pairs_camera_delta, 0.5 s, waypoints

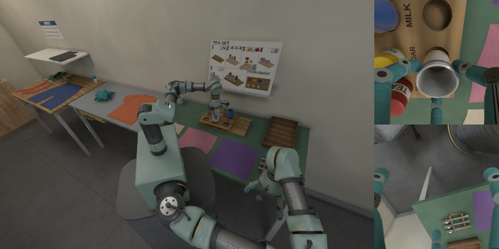R 323 286 672, 12 74 66, -18 -64 75, 142, tips 0 -82 147, 71 41 147, -71 41 147. L 212 -74 1246, 13 74 66, -2 66 -75, 51, tips 0 34 146, 29 -17 146, -29 -17 146. Base. Camera 892, -13 -74 -66

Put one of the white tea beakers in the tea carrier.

R: position x=-1 y=+0 z=+0 rotation rx=+0.0 ry=+0.0 rz=+0.0 | L: position x=+3 y=+15 z=+13 rotation rx=+0.0 ry=+0.0 rz=-0.1 grip=-15 thumb thumb_x=+0 thumb_y=-4 thumb_z=-1 index index_x=-6 index_y=+4 index_z=-2 middle middle_x=+6 middle_y=+4 middle_z=-2 | base forward=+1 left=+0 turn_left=+0.0
